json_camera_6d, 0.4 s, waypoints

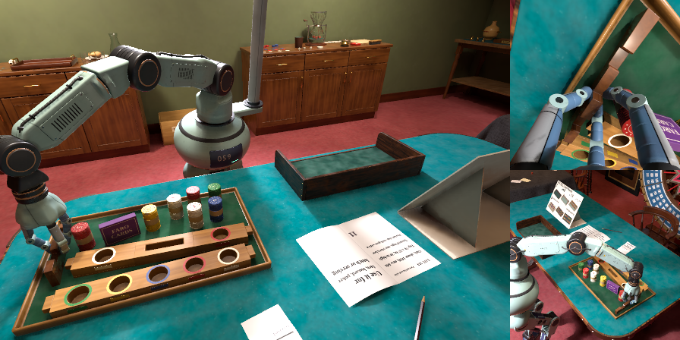R -485 187 712, 1 86 51, 92 -21 32, 18, tips 0 -14 149, 14 13 148, -14 13 148. Base. Camera 558, -2 -86 -51
{"arm": {"position": [-0.485, 0.187, 0.712], "rotation": [-0.381, -0.468, 0.798, 0.925, -0.206, 0.320], "gripper": 0.018, "thumb": [0.000, -0.014, 0.149], "index": [0.014, 0.013, 0.148], "middle": [-0.014, 0.013, 0.148]}, "base": [0.000, 0.000, 0.000]}

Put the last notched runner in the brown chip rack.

{"arm": {"position": [-0.485, 0.161, 0.697], "rotation": [-0.373, -0.469, 0.801, 0.928, -0.204, 0.313], "gripper": 0.003, "thumb": [0.000, 0.011, 0.134], "index": [0.006, -0.005, 0.140], "middle": [-0.006, -0.005, 0.140]}, "base": [0.000, 0.000, 0.000]}
